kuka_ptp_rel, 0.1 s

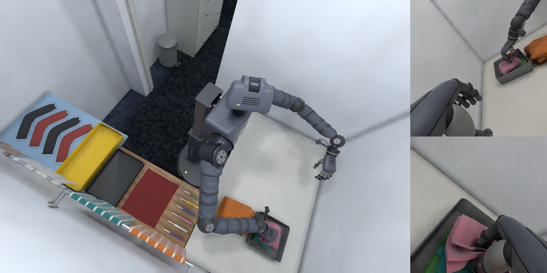R joints 43 52 -67 88 31 -37 46, 609 -292 858, 14 2 -99, 98 12 14, 6, tips 8 30 124, 21 49 125, 2 53 126, -13 52 122, -29 54 111. L joints 62 36 -52 73 100 -62 -48, 642 140 1051, 10 -26 -96, -35 89 -28, 55, tips 15 -12 124, 21 -81 125, 4 -82 125, -13 -82 122, -28 -84 109. Torso joints 781. Base. Camera 96 -499 2085, -12 37 -92, 82 56 12

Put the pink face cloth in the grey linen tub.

R: PTP_REL {A1 -0.11, A2 0.26, A3 0.09, A4 0.42, A5 -0.05, A6 -0.14, A7 0.11}
R: GRIP(54.4)
R: SET_thumb({thumb_x 0.2, thumb_y -12.9, thumb_z -0.2})
R: SET_index({index_x 0.2, index_y 8.3, index_z -0.2})
R: SET_middle({middle_x -0.2, middle_y 3.5, middle_z -1.1})
R: SET_ring({ring_x -0.1, ring_y 5.7, ring_z -1.0})
R: SET_little({little_x 2.2, little_y 6.3, little_z -0.7})
L: GRIP(54.6)
